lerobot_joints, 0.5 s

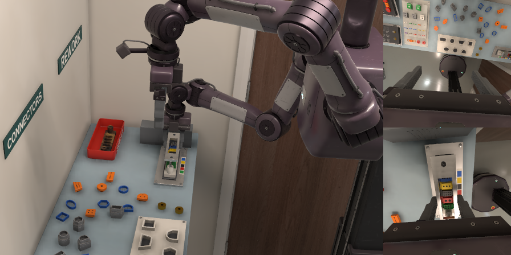R joints 14 1 35 84 -49 -100 -73, 472 -381 95, 0 0 -100, -100 4 0, 43. L joints 147 19 -133 88 -75 53 146, 508 153 522, 0 0 -100, 0 -100 0, 110. Torso joints 928. Base. Camera 477 1272 1138, -3 -86 -51, -100 0 7
{"right_j1.pos": 14.3, "right_j2.pos": 0.7, "right_j3.pos": 34.5, "right_j4.pos": 84.0, "right_j5.pos": -49.3, "right_j6.pos": -99.6, "right_j7.pos": -72.7, "right_grip.pos": 39, "left_j1.pos": 147.2, "left_j2.pos": 18.7, "left_j3.pos": -133.2, "left_j4.pos": 88.4, "left_j5.pos": -75.1, "left_j6.pos": 53.1, "left_j7.pos": 145.5, "left_grip.pos": 100, "t1.pos": 928.4, "forward.pos": 0.0, "left.pos": 0.0, "turn_left.pos": 0.0}

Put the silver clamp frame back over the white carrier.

{"right_j1.pos": 14.3, "right_j2.pos": 1.0, "right_j3.pos": 34.7, "right_j4.pos": 83.8, "right_j5.pos": -48.9, "right_j6.pos": -99.3, "right_j7.pos": -72.1, "right_grip.pos": 30, "left_j1.pos": 147.2, "left_j2.pos": 18.7, "left_j3.pos": -133.2, "left_j4.pos": 88.4, "left_j5.pos": -75.1, "left_j6.pos": 53.1, "left_j7.pos": 145.5, "left_grip.pos": 100, "t1.pos": 928.5, "forward.pos": -0.2, "left.pos": 0.1, "turn_left.pos": 0.0}
